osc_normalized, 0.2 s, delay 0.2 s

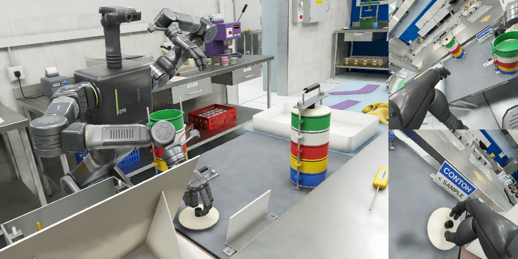R 629 -251 40, -1 -1 -100, 98 -18 -1, 37, tips 15 21 125, 23 73 125, 6 73 126, -10 40 66, -22 39 60. L 301 157 337, 0 0 -100, -100 1 0, 96, tips 15 26 115, 21 -119 116, 4 -120 117, -13 -120 113, -29 -117 92. Base. Camera 1108 -821 542, -59 73 -34, 79 61 -9

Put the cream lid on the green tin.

[0.000, 0.000, 0.000, 0.000, 0.000, 0.000, 0.61, -0.005, -0.007, 0.005, 0.000, -0.002, 0.003, 0.000, -0.001, 0.005, 0.000, 0.000, -0.003, -0.005, 0.000, -0.003, 0.000, 0.000, 0.000, 0.000, 0.000, 0.000, -1.00, 0.000, 0.000, 0.000, 0.000, 0.000, 0.000, 0.000, 0.000, 0.000, 0.000, 0.000, 0.000, 0.000, 0.000, 0.000, 0.000, 0.000, 0.000]
